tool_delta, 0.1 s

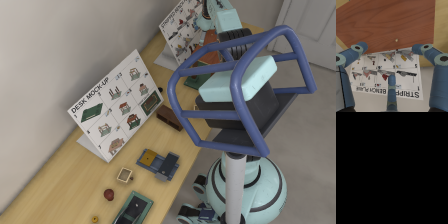R 174 900 1113, 0 95 30, -97 7 -21, 89, tips 0 -58 147, 43 25 146, -44 25 147. Base. Camera 1167, 0 80 59, 100 -1 0

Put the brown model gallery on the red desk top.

R508514492499499518505t500502499i505503500m495503500 B500500500
